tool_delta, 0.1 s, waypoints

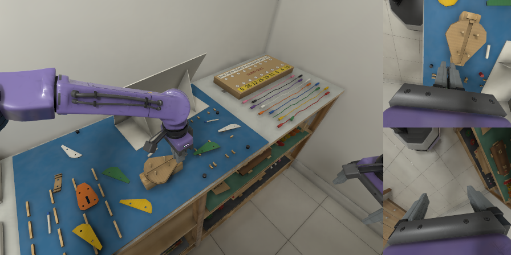R 419 477 203, 0 100 -1, -16 1 99, 94. L -41 496 348, 1 100 1, -59 0 81, 9. Base. Camera 623, 0 72 69, 100 0 0

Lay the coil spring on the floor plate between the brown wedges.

R500500500499499499500 L563528502500502499497 B500500500
